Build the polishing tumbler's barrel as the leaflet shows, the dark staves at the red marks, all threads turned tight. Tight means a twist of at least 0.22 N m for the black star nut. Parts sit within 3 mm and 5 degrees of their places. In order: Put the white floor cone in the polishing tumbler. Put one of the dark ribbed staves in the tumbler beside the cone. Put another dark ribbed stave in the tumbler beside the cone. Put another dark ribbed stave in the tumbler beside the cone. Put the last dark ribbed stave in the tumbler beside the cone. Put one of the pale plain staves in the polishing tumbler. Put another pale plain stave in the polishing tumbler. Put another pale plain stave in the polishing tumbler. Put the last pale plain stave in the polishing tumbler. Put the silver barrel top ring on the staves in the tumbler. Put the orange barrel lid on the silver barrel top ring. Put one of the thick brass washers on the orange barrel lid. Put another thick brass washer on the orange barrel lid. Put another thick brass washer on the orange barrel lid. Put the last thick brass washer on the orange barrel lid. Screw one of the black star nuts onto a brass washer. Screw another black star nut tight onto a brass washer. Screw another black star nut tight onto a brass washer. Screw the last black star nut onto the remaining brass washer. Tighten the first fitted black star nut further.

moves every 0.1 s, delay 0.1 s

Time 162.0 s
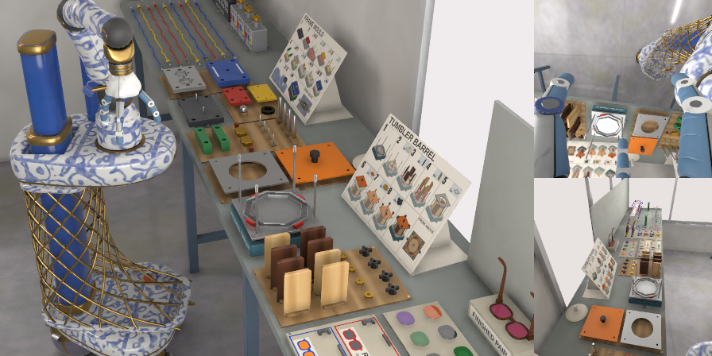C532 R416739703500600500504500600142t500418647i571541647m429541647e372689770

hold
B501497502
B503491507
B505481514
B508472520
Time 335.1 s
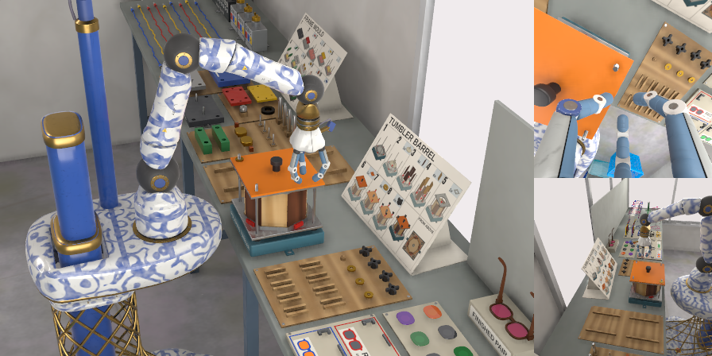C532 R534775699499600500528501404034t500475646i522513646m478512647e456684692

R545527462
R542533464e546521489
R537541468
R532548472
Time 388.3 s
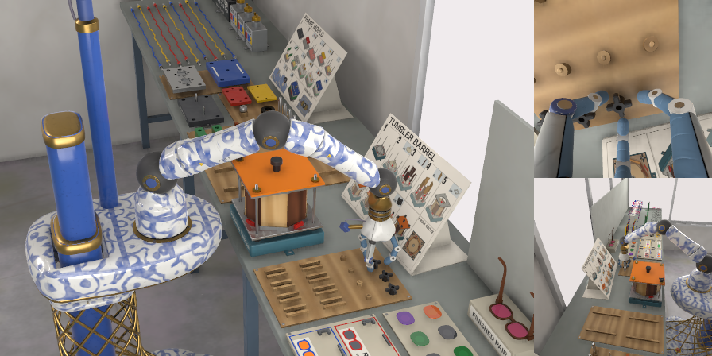C532 R580830683500600500543500590044t500470647i526515646m474516646e510727676

Rt500505500i496498500m503497500
R500500500t500505500m503497500
Rt500505500i496498500m504498500
Rt500505500m504498500
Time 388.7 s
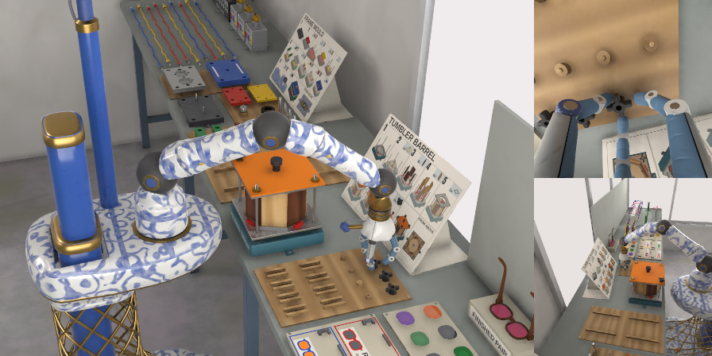C532 R580830683500600500543500590035t500476647i523513646m477513646e510728676

Rt500505500i497498500m504498500
Rt500505500i496498500m504498500
Rt500504498i496497498m505497498
Rt500512494i485491492m515491492
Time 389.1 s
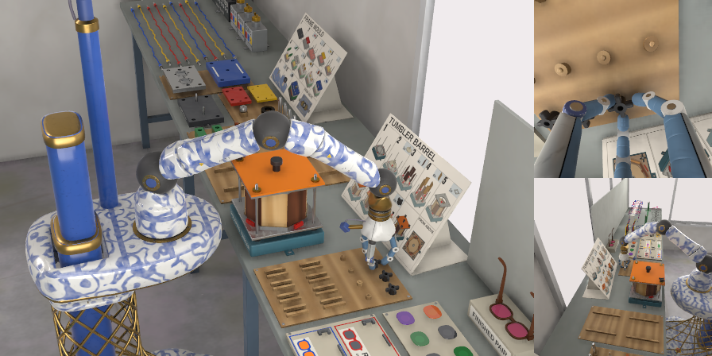C532 R580830683500600500543500590028t500480647i520512647m480512647e510728676

Rt500520489i476486485m524485485
Rt500522488i474485483m526484483
Ri475485484
Ri476485485
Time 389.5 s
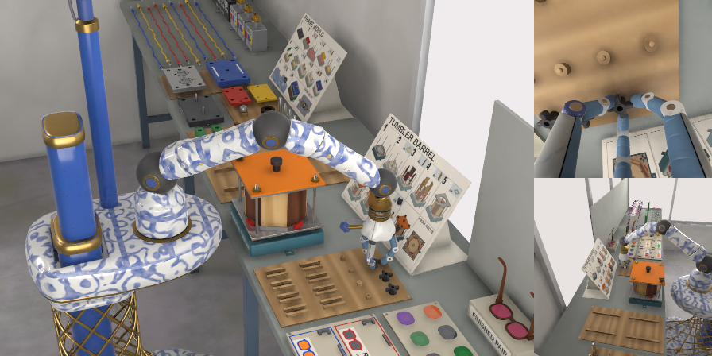C532 R580830683500600500543500590024t500481646i518511645m482511646e510728676

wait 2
R500493500
R500484500
R498471502500501500500
R494460505500502500500
